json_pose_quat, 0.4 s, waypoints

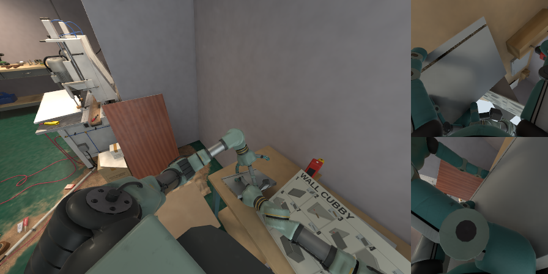R 498 180 893, 40 82 -41, -21 -35 -91, 8, tips 0 -17 145, 4 8 142, -5 7 143. L 590 134 921, 15 -52 -84, 90 -28 33, 142, tips 0 103 132, 77 -55 138, -74 -59 138. Base. Head 39 39. Camera 94 56 1511, 60 49 -63, 63 -78 0
{"right": {"position": [0.498, 0.180, 0.893], "rotation": [0.532, -0.815, 0.203, -0.111], "gripper": 0.008, "thumb": [0.000, -0.017, 0.145], "index": [0.004, 0.008, 0.142], "middle": [-0.005, 0.007, 0.143]}, "left": {"position": [0.590, 0.134, 0.921], "rotation": [0.267, 0.794, 0.539, -0.087], "gripper": 0.142, "thumb": [0.000, 0.103, 0.132], "index": [0.077, -0.055, 0.138], "middle": [-0.074, -0.059, 0.138]}, "base": [0.000, 0.000, 0.000], "head": [0.681, 0.674]}

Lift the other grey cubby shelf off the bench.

{"right": {"position": [0.501, 0.179, 0.895], "rotation": [0.532, -0.815, 0.202, -0.107], "gripper": 0.047, "thumb": [0.000, 0.023, 0.114], "index": [-0.030, -0.018, 0.097], "middle": [0.032, -0.019, 0.095]}, "left": {"position": [0.588, 0.134, 0.920], "rotation": [0.260, 0.797, 0.538, -0.084], "index": [0.072, -0.056, 0.140], "middle": [-0.070, -0.057, 0.139]}, "base": [0.000, 0.000, 0.001]}
